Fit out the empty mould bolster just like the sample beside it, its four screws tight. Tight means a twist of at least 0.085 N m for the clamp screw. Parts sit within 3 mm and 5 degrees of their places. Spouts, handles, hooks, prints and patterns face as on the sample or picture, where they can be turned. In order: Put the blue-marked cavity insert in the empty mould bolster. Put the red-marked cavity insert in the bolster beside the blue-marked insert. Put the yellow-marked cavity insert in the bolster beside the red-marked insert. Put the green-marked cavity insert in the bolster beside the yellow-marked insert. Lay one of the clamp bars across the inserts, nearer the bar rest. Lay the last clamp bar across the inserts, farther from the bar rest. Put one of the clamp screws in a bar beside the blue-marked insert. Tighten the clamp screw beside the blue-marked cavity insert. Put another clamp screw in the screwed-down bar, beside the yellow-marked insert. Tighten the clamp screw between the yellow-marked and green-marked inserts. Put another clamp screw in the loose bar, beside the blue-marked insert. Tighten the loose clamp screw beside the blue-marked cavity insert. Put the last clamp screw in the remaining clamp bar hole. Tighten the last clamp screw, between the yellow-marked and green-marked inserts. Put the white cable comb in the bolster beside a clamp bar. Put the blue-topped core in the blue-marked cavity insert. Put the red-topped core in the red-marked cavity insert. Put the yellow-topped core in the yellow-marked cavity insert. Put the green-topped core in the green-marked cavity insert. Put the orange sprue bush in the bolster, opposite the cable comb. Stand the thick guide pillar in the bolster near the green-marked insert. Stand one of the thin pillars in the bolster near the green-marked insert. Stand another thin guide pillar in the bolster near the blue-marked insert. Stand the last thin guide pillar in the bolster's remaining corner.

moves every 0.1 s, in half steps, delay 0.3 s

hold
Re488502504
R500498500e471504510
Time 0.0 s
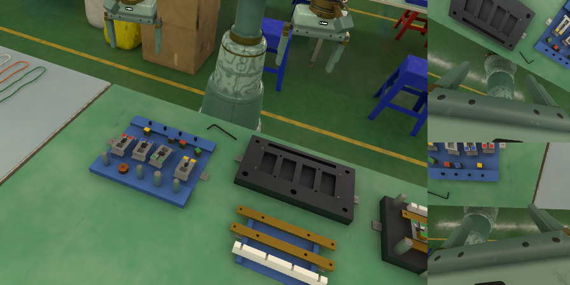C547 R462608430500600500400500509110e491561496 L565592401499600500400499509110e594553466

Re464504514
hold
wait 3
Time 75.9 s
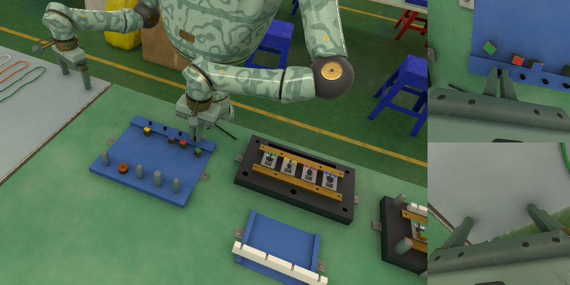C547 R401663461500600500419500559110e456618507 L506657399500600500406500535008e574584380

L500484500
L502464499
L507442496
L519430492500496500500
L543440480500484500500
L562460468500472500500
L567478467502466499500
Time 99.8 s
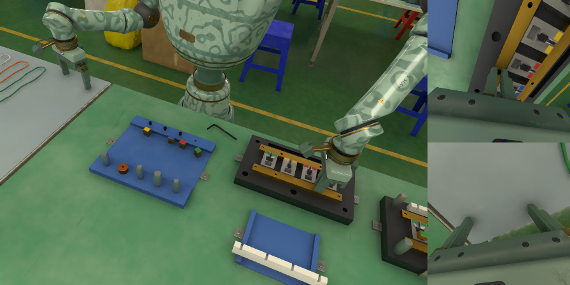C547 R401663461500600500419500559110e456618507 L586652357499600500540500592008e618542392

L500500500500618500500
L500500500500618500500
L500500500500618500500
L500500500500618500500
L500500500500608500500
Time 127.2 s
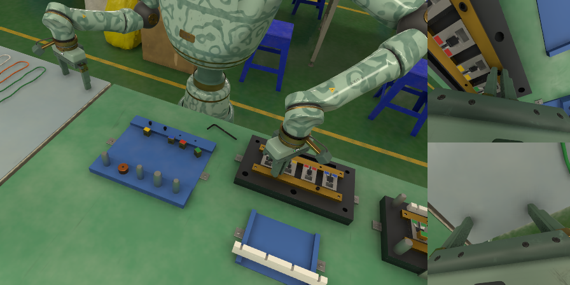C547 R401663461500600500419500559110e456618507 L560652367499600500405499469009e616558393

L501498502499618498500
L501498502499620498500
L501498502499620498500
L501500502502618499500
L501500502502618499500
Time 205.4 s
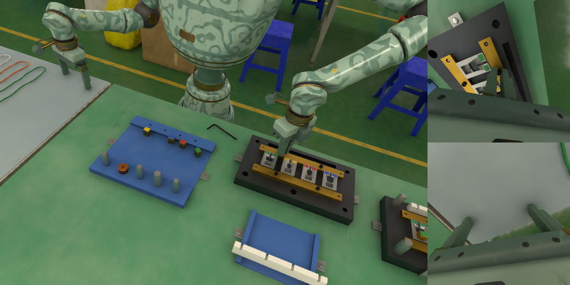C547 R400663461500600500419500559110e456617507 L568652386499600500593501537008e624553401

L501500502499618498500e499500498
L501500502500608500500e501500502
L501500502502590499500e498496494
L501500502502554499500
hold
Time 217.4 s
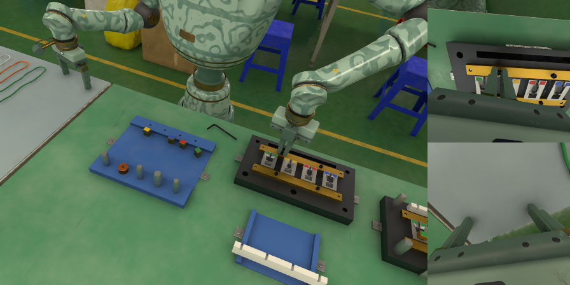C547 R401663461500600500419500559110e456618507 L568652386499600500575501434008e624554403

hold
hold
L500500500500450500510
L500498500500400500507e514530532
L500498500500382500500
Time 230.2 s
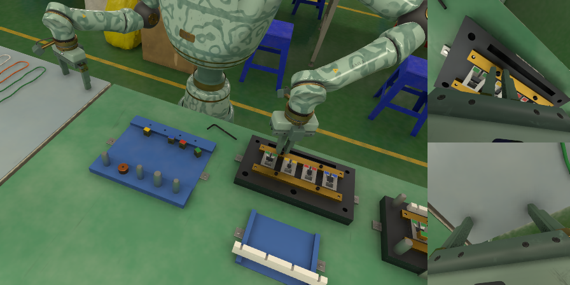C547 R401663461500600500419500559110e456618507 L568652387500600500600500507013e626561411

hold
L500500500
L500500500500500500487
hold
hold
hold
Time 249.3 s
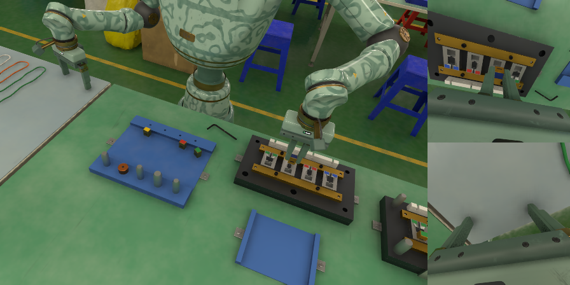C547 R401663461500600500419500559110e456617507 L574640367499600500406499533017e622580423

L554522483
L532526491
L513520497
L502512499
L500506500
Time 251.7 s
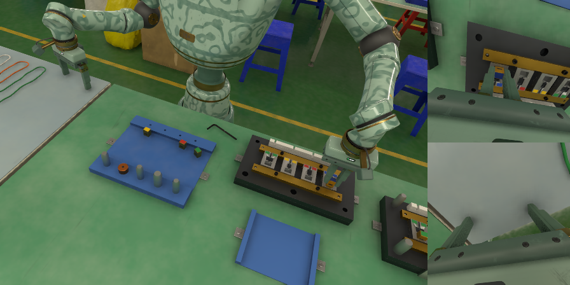C547 R401663461500600500419500559110e456617507 L595649360499600500406499535017e621585427

hold
hold
L500506500
L500512500
L500516503e491514505
L500514503
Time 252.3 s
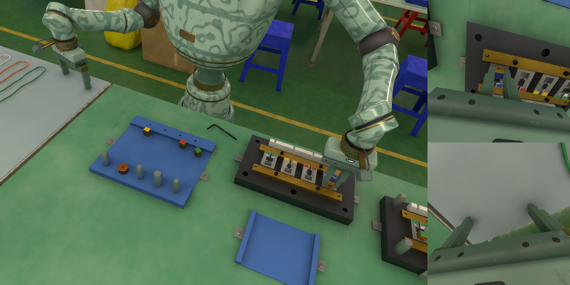C547 R401663461500600500419500559110e456617507 L595650360499600500406499535017e620585427

L500512503
hold
L500506503
L500502503
L498500501
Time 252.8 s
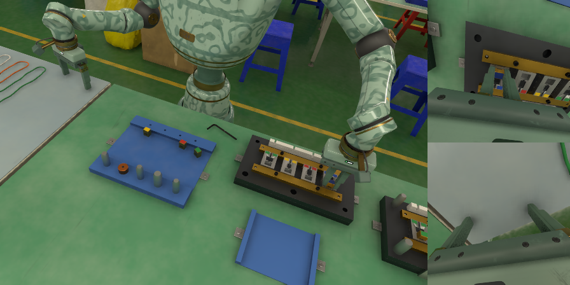C547 R400663461500600500419500559110e456617507 L595652360499600500406500535017e619586428

hold
hold
L498500501500500500513
hold
hold
hold
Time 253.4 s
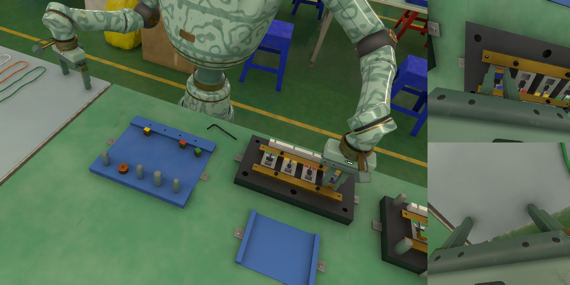C547 R401663461500600500419500559110e456618507 L595652360499600500406500535029e620586428

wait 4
L501490502
L501474502
L498452501
L496430501
L468428511
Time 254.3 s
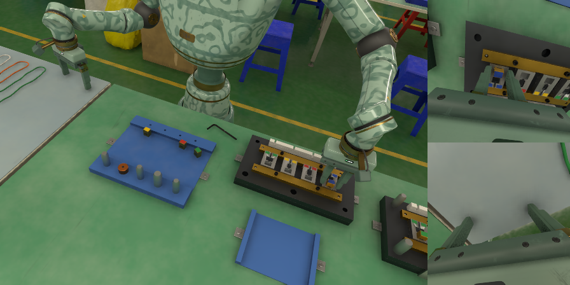C547 R401663461500600500419500559110e456618507 L595649361499600500406499535030e621585428

L423446526e510472478
L389470536500502500500e500482466
L376486539501504502500e492486450
L376496542501506502500e484486435
L374498543e471492422
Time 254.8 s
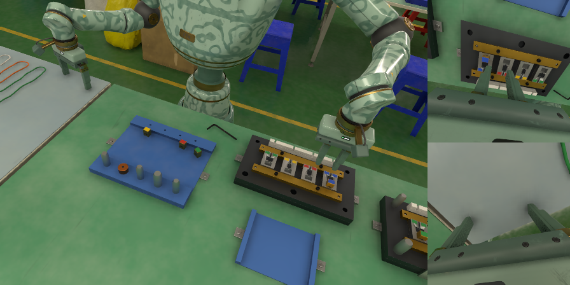C547 R401663461500600500419500559110e456617507 L581635365500600499407500536030e624577423

L374500543501504502500e456506420
L376500542501504502500e438532429
L377498541501504502500e420558445
L373498542500504503500e402570455
L373500542500506503500e390570462
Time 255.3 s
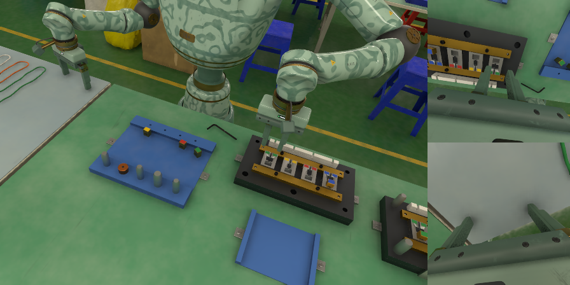C547 R400663461500600500419500559110e456618507 L547634377500600500408500539030e614578404

L373502542e382562469
L377508541501504502500e381554480
L382520540501506502500e384548496
L401536534e404546516
L428550524500502503500
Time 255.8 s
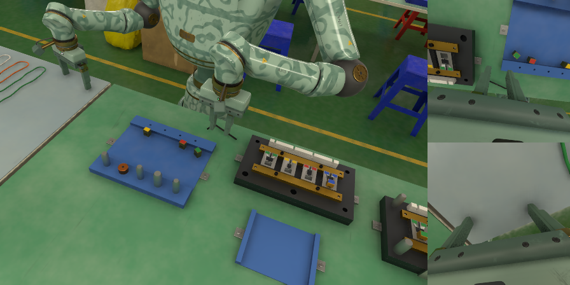C547 R400663461500600500419500559110e456617507 L514635388500600500410500543030e585595394

L458556515
L482548507
L495534504
L500520500
L502510499
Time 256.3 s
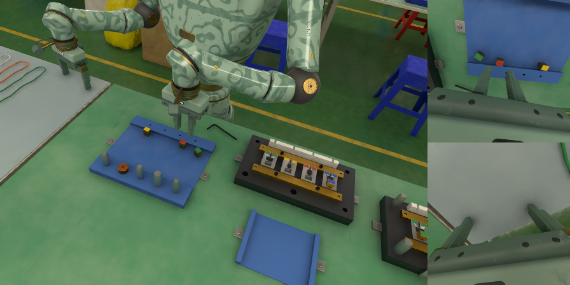C547 R401663461500600500419500559110e456617507 L496647393500600501411499545030e568605400

hold
L501500502
hold
hold
L500514500
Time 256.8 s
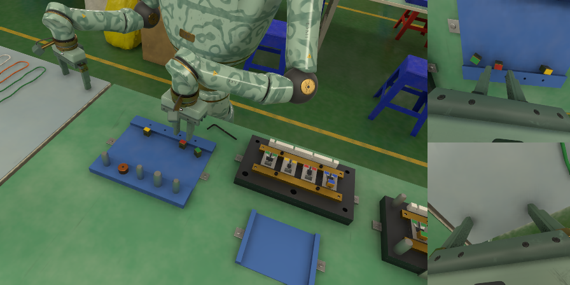C547 R401663461500600500419500559110e456617507 L496650393499600501411499545030e568605402

L500528500
L501534502
L501532502
L501524502
L500514500
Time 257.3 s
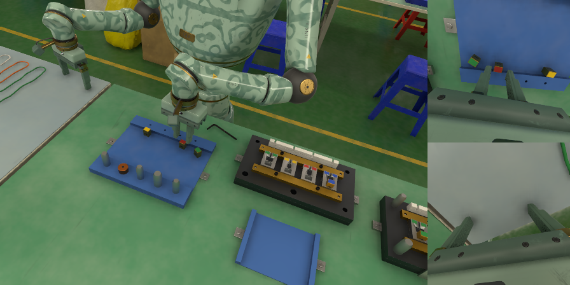C547 R401663461500600500419500559110e456617507 L496655393499600501411499545030e568607403

L500508500500500500500
L500502500
hold
hold
hold
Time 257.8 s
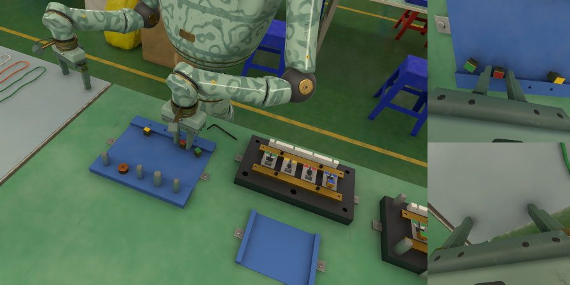C547 R401663461500600500419500559110e456617507 L496659393499600501411499545030e569607405

L500498500500500500470
hold
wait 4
L501480502
L504456499
L522434492
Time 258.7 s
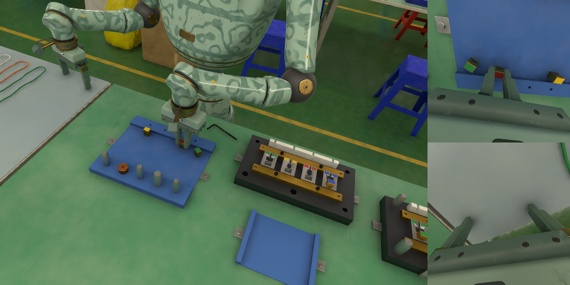C547 R401663461500600500419500559110e456617507 L496659393499600501411499545017e569607405

L545424485500498500500e538474471
L571438479502496499500e565468474
L592458472502496499500e585460480
L602476466500496497500e598456496
L607490465500496497500e601452509
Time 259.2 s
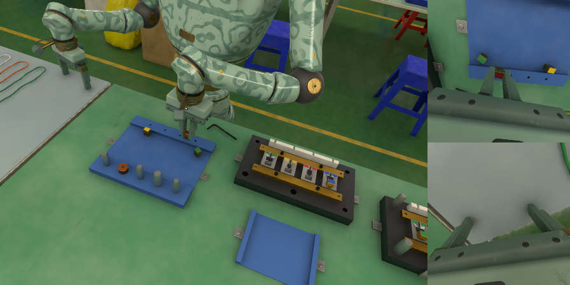C547 R400663461500600500419500559110e456617507 L503644391498600500410498544017e577602399

L608498467499496498500e601448517
L608498467500496500500e596442521
L607498465500496500500e590434523
L605500466499496498500e582430525
L604500465499496498500e570430527
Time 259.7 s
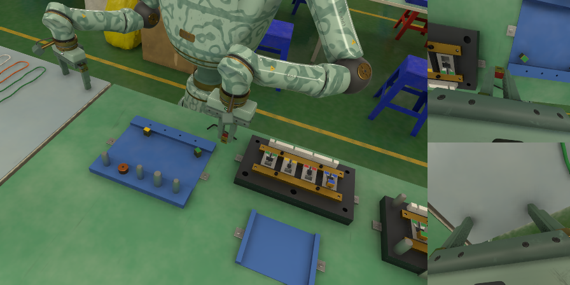C547 R401663461500600500419500559110e456618507 L531640382499600501409499541017e604588401

L604498465499496498500e559440536
L605500466499496498500e547460547
L604504468499496498500e536482556
L598510470500496497500e524500553
L586514475500496497500
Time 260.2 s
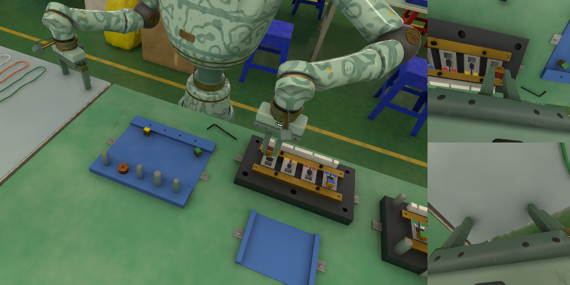C547 R401663461500600500419500559110e456617507 L559640373498600500407499537017e622572411

L563522481
L539526488
L519520495
L506512500
hold
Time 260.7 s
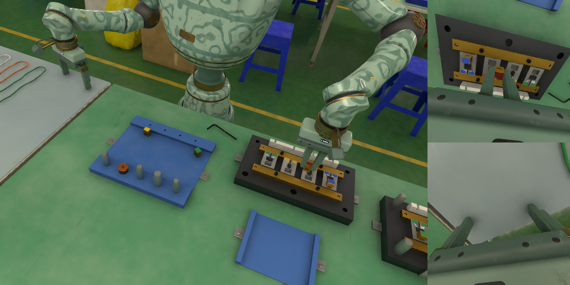C547 R401663461500600500419500559110e456617507 L581644366499600500406499535017e626573421

hold
L500500500
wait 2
L498504501
L498508501
L500510500501498502500
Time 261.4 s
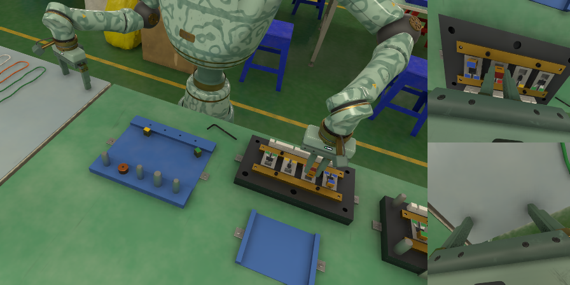C547 R401663461500600500419500559110e456617507 L582646365499600500406499535017e625574421

L501508502
L501508502500500500500
L500508500
L500508500
L500508500
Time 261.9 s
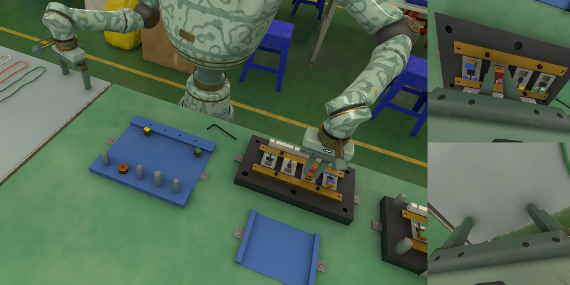C547 R401663461500600500419500559110e456617507 L582649365499600501406499534017e625576421

hold
hold
hold
L501506502
L501512502
L500516500
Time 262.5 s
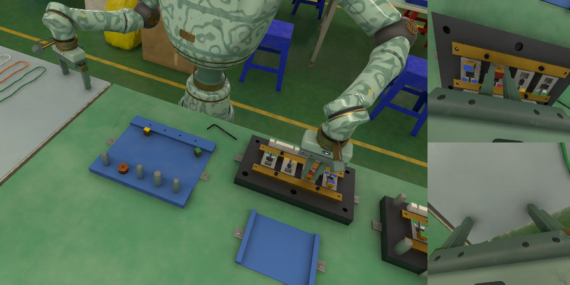C547 R401663461500600500419500559110e456617507 L582650365499600500406499534017e624576421

L500514500
L501512502
hold
L501508502
L501502502
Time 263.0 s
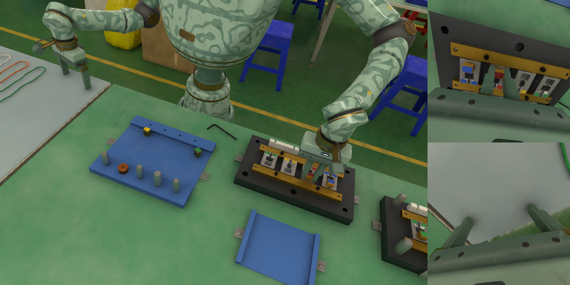C547 R400663461500600500419500559110e456617507 L582652365499600500406499534017e624577421

hold
L498500501
hold
hold
L500502500500500500513
hold
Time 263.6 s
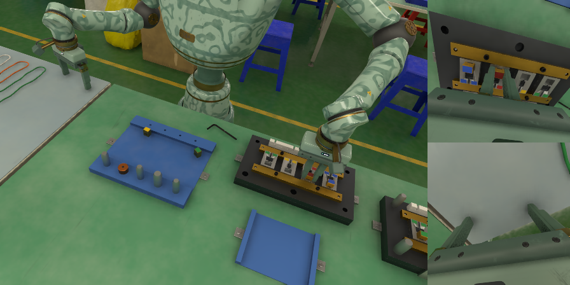C547 R401663461500600500419500559110e456618507 L582652365499600500406499534017e624577421

L500500500
hold
hold
hold
hold
hold
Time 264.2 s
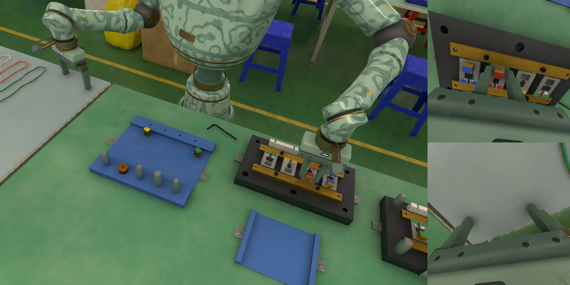C547 R401663461500600500419500559110e456617507 L582652365499600500406499534030e624577421

L500490500
L500474500
L498452501
L495432504e514470498
L468430511
L423446526
L392468536500502500500
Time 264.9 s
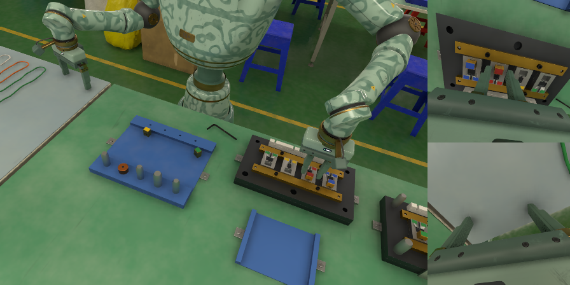C547 R401663461500600500419500559110e456617507 L582644365499600500406499534030e626572421

L386486539501504502500e472468414
L390494537e461478413
L403498534501502502500e451522439
L411498531e445568468
L402500536501502502500e430590476
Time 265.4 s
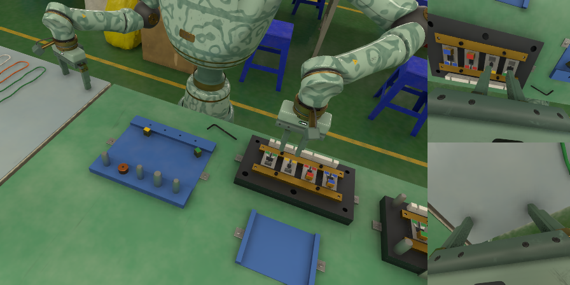C547 R400663461500600500420500559110e456618507 L559634373500600500407500536030e621564403

L386500538501504502500e409594472
L374500540e389588471
L373500542500504500500e379574471
L373498542500504500500e373558473
L373498542500504503500e371544478
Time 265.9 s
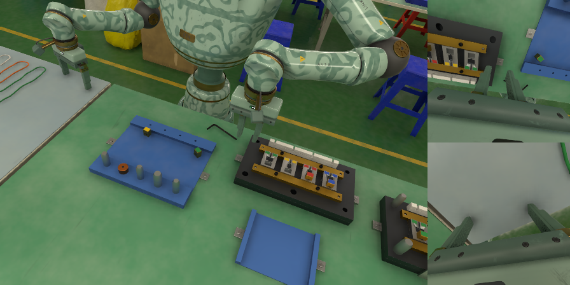C547 R401663461500600500419500559110e456618507 L531634383499600501408499538030e600586395

L374500543500504503500e371534486
L374502543e370526497
L377508543501502502500e374520512
L383520541501504502500e385522531
L401536534e408526546
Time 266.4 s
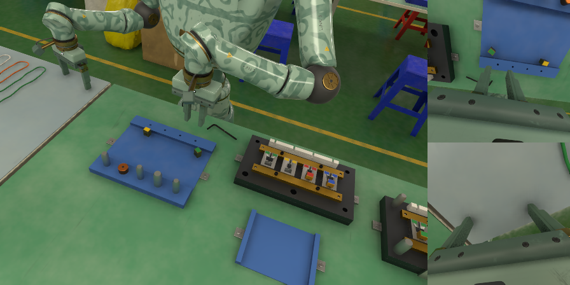C547 R401663461500600500419500559110e456618507 L497634394500600500409499542030e564597389

L431550524e440528550
L459556516e469526544
L482548507e492520531
L496536501
L502522499
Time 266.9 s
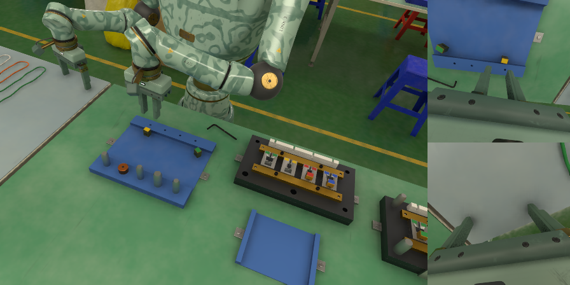C547 R400663461500600500419500559110e456617507 L471643403500600501410500544030e541603399

L503512500
hold
hold
hold
hold
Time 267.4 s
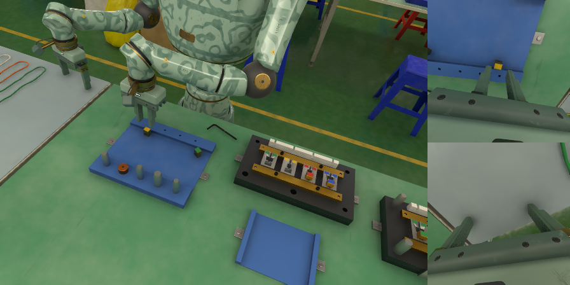C547 R401663461500600500419500559110e456618507 L469649404499600501410499544030e542605402

hold
hold
L502500499
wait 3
L501512502
L501528502
L501534502500502500500
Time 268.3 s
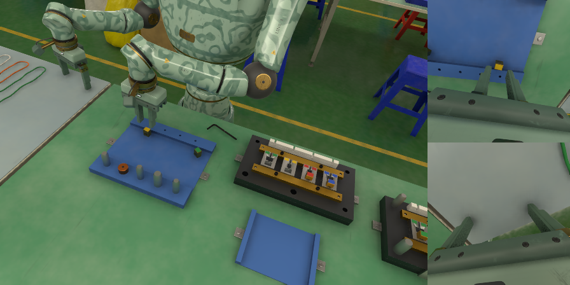C547 R401663461500600500419500559110e456618507 L469650403499600501410499544030e542605402

L500532500
L500526500500500500500
L500516500
L501508502
hold
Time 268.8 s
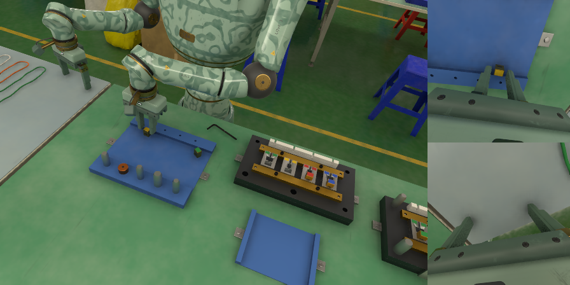C547 R401663461500600500419500559110e456618507 L469657403499600501410499544030e543606404

hold
L500498500
L500498500500500500470
hold
hold
hold
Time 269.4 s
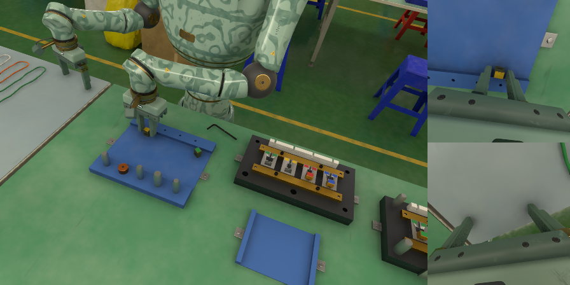C547 R401663461500600500419500559110e456618507 L470659403499600501410499544028e543606404

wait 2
L502480499
L504460499
L519440495
L539428488500498500500
L563434478
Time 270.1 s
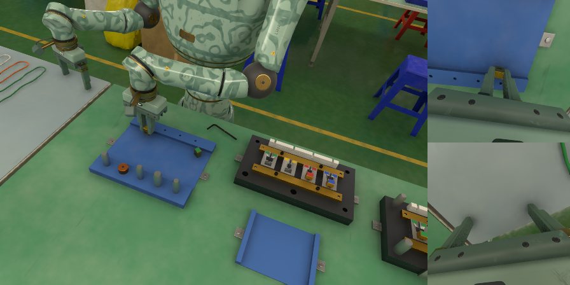C547 R400663461500600500419500559110e456618507 L470654403499600501410499544017e543606403

L585454473500498497500
L595472470500496497500
L601486467e598484486
L601496467502496499500e602486497
L602500469e603480502
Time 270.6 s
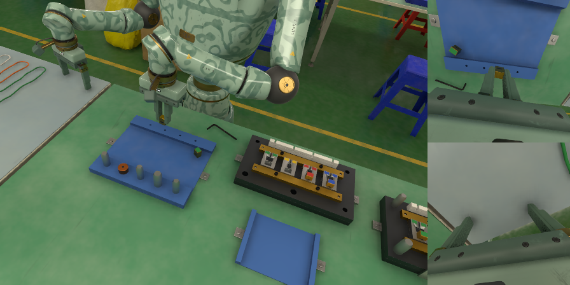C547 R401663461500600500419500559110e456618507 L488640397499600500409499542017e559601394

L604500468e603472505
L602500466499498498500e601464509
L601500467499496498500e598458511
L599500469500496500500e595450514
L601498467500496500500e592440516
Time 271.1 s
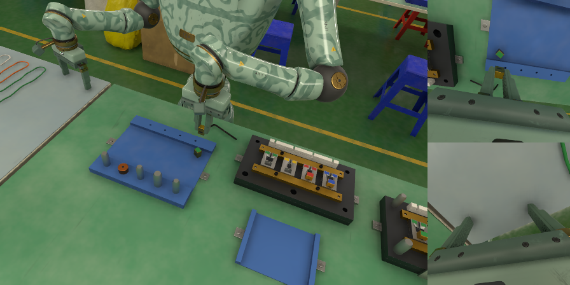C547 R401663461500600500419500559110e456617507 L515640388499600501408499540017e587595395

L599498466e585430517
L601500467500498497500e578420515
L601500467500496497500e571410513
L599502469500496500500e562400511
L592506470e548424520
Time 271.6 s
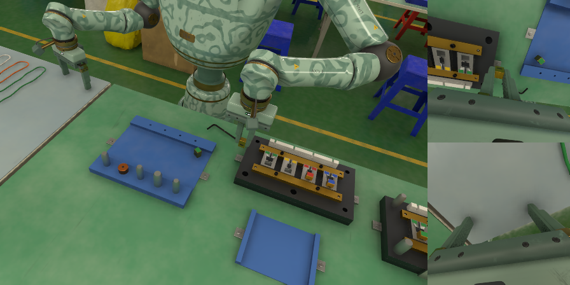C547 R401663461500600500419500559110e456617507 L542640379499600501407499537017e612577400

L582512473e535468536
L570516478e525500542
L551520486e514510532
L530524493e504512517
L513520497e501508507
